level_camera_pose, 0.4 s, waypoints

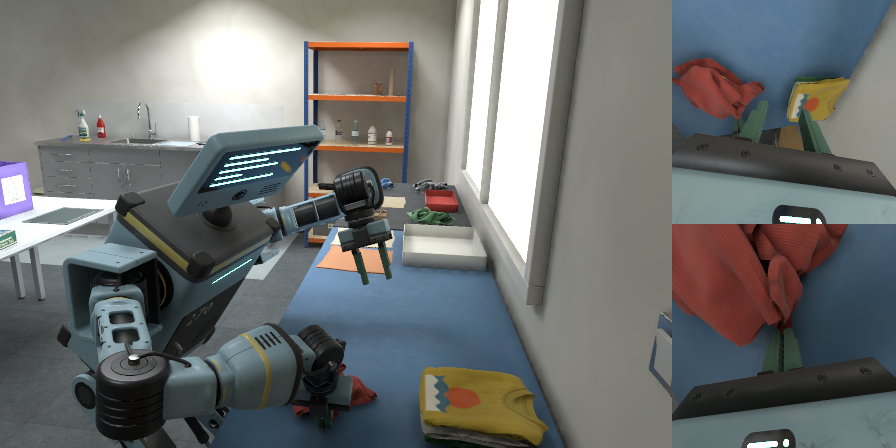R -13 648 853, 6 94 33, 99 0 -17, 3. L 98 419 1058, 28 92 -29, 91 -35 -22, 45. Base. Camera 662, 0 27 96, 100 -2 0
R497662463506594533599500483003 L525605514528592471591465478045 B500500500

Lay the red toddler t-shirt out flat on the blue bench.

R496662464506594533599500483006
